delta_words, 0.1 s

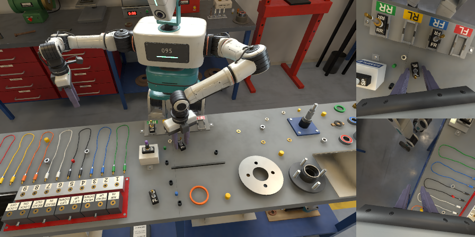R -497 655 737, 0 100 0, 33 0 -94, 34. L -9 774 572, 0 100 0, 88 0 48, 42. Base. Camera 797, -2 73 68, 100 3 0

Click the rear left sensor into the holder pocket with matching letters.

L right 0 tipaway 0 close 40 B500500500
